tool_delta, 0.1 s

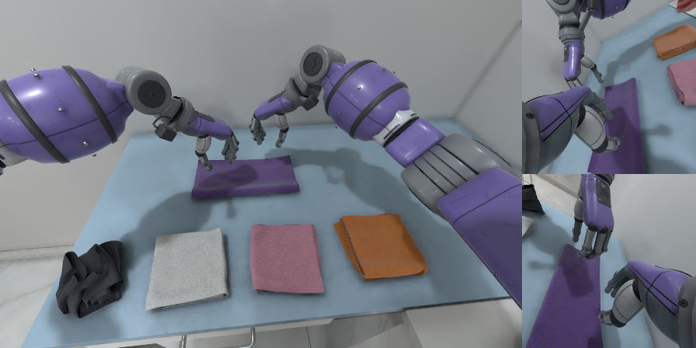R 22 361 473, 2 100 -1, -93 2 35, 36, tips 15 22 124, 21 72 126, 4 72 125, -12 73 122. L -100 360 390, -2 100 -1, -84 -2 -55, 36, tips 15 -22 124, 21 -72 126, 4 -72 125, -13 -73 122. Base. Head -6 46. Camera 1276, 0 72 70, 100 0 0

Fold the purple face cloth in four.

R507510501499500486501t500500500i500500500m500500500r500500500 L517490501502501516501t500500500i500500500m500500500r500500500 B500500500 E500500
